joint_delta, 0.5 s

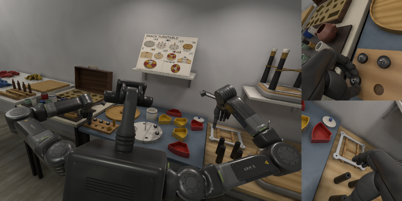R joints 146 69 -91 105 -101 97 -126, 539 -388 194, 0 0 -100, 92 -39 0, 96, tips 15 -12 123, 21 106 124, 4 106 125, -13 107 122, -28 104 102. L joints 130 71 -102 109 62 -82 73, 578 406 31, 0 1 -100, -82 -57 0, 19, tips 15 -27 124, 24 -60 125, 6 -61 125, -10 -40 61, -21 -40 55. Torso joints 78. Base. Camera -282 -138 594, 92 14 -37, 18 -98 8

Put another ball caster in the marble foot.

R497501498501499498501500t500500500 L548474519506548457476486t501483495i498509497m500507496r500499496l500500497 T501 B500500500
